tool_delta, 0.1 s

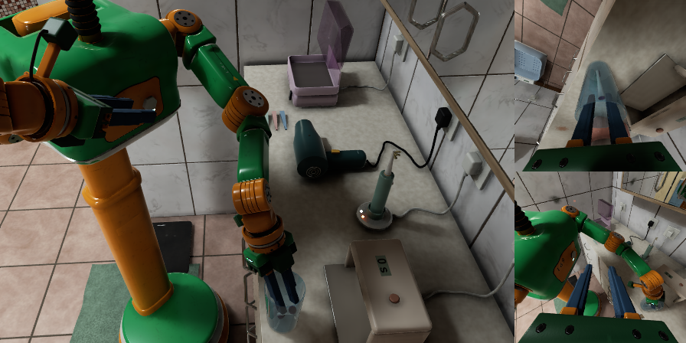R -173 347 472, 36 57 74, 86 12 -50, 30. L 49 696 364, 27 91 -31, 77 -1 64, 19. Camera 779, 0 71 71, 100 1 0

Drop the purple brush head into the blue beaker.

R500500500500500500500 L499500498
